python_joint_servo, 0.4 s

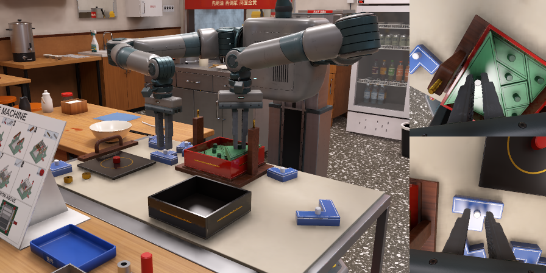R joints 86 40 -93 117 -95 87 -102, 528 -169 67, 0 0 -100, 0 -100 0, 27. L joints 102 30 -106 124 -87 76 133, 473 100 106, 0 0 -100, 64 -76 0, 13. Torso joints 681. Base. Camera 1533 827 517, -74 -61 -29, -63 78 -1
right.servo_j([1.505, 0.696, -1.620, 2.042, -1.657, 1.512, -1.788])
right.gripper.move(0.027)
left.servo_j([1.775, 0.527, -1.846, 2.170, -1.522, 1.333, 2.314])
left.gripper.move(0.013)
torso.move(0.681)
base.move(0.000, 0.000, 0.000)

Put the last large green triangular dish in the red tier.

left.servo_j([1.730, 0.523, -1.871, 2.168, -1.583, 1.313, 2.327])
left.gripper.move(0.000)
